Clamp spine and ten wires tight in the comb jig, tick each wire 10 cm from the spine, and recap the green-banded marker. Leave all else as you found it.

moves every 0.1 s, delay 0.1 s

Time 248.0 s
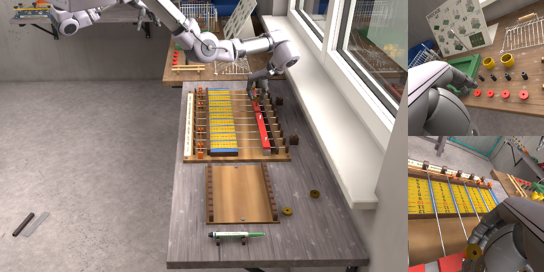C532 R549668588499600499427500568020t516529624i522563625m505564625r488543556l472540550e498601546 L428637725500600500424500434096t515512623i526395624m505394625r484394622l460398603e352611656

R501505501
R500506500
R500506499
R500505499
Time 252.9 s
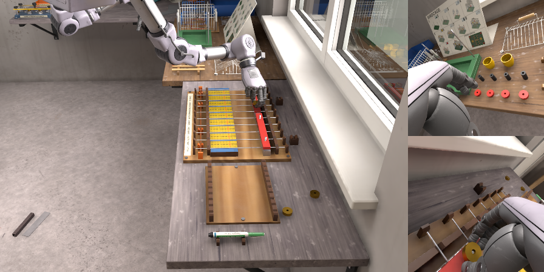C532 R549672589499600501547501412026t515526624i522566625m505566625r488543556l472540551e472610568 L428637725500600500424500435096t515512623i526395624m505394625r484394622l460398603e352611657

R500500500500446499500
R500499499500445499500
R500499499500444499500
R500499499500446499500
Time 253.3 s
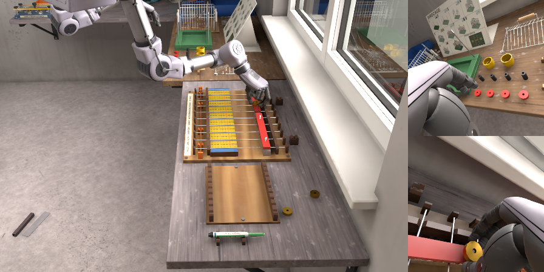C532 R549672589498600500596501472027t515525624i522567625m505567625r488543556l472540551e458618553 L428637725500600500424500435096t515512623i526395624m505394625r484394622l460398603e352611657

R500498499501446499500
R501498499501446499500
R501499499501445499500
R500499500501446499500i500498499
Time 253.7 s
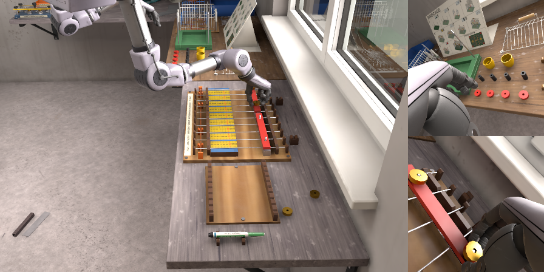C532 R549672589499600499587501549027t515525624i522567625m505567625r488543556l472540551e459620536 L428637725500600500424500435096t515512623i526395624m505394625r484394622l460398603e352611657

R500498500501445499500
R500498499501445500500
R501498499501445500500i500499500
R501498500501446500500
